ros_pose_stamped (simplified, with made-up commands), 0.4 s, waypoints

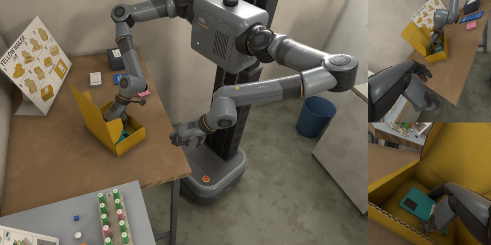R 572 -103 819, 1 1 -100, 100 7 1, 72, tips 16 11 123, 28 100 125, 6 100 124, -14 43 56. L 470 241 975, -1 0 -100, -58 82 0, 60, tips 17 -9 123, 27 -84 124, 6 -85 124, -13 -41 67. Base. Camera 928 680 1743, -49 -49 -72, -75 66 5
right_pose: {position: {x: 0.5720, y: -0.1031, z: 0.8192}, orientation: {x: 0.681, y: 0.732, z: 0.008, w: 0.001}}
right_gripper: {position: 0.0723}
right_thumb: {thumb_x: 0.0160, thumb_y: 0.0113, thumb_z: 0.1234}
right_index: {index_x: 0.0285, index_y: 0.1002, index_z: 0.1249}
right_middle: {middle_x: 0.0056, middle_y: 0.1000, middle_z: 0.1244}
right_ring: {ring_x: -0.0136, ring_y: 0.0427, ring_z: 0.0560}
left_pose: {position: {x: 0.4695, y: 0.2414, z: 0.9754}, orientation: {x: 0.303, y: -0.953, z: -0.001, w: 0.003}}
left_gripper: {position: 0.0596}
left_thumb: {thumb_x: 0.0167, thumb_y: -0.0086, thumb_z: 0.1232}
left_index: {index_x: 0.0270, index_y: -0.0844, index_z: 0.1245}
left_middle: {middle_x: 0.0056, middle_y: -0.0850, middle_z: 0.1243}
left_ring: {ring_x: -0.0131, ring_y: -0.0406, ring_z: 0.0670}
base: {forward: 0.0000, left: 0.0000, turn_left: 0.000}

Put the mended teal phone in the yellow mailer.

right_pose: {position: {x: 0.5704, y: -0.1045, z: 0.8161}, orientation: {x: 0.683, y: 0.731, z: 0.008, w: 0.001}}
right_gripper: {position: 0.0956}
right_thumb: {thumb_x: 0.0177, thumb_y: -0.0119, thumb_z: 0.1218}
right_index: {index_x: 0.0286, index_y: 0.1014, index_z: 0.1245}
right_middle: {middle_x: 0.0056, middle_y: 0.0999, middle_z: 0.1244}
right_ring: {ring_x: -0.0134, ring_y: 0.0399, ring_z: 0.0648}
left_pose: {position: {x: 0.4699, y: 0.2414, z: 0.9755}, orientation: {x: 0.303, y: -0.953, z: -0.001, w: 0.003}}
left_gripper: {position: 0.0593}
left_thumb: {thumb_x: 0.0168, thumb_y: -0.0085, thumb_z: 0.1232}
left_index: {index_x: 0.0271, index_y: -0.0837, index_z: 0.1244}
left_middle: {middle_x: 0.0056, middle_y: -0.0846, middle_z: 0.1243}
left_ring: {ring_x: -0.0131, ring_y: -0.0407, ring_z: 0.0670}
base: {forward: -0.0001, left: 0.0000, turn_left: 0.000}
